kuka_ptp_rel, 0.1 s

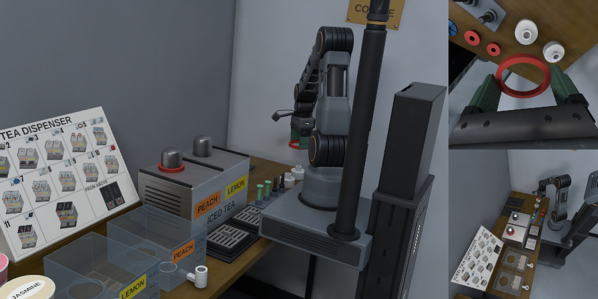R joints 54 12 122 -1 45 -98, 278 -299 182, 0 -1 -100, 70 -71 1, 79. Torso joints 468. Base. Camera -364 1324 733, 48 -81 -33, -85 -53 6

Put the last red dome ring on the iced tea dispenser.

PTP_REL {A1 -3.74, A2 -2.11, A3 1.05, A4 -0.02, A5 1.08, A6 3.75}
GRIP(68.6)
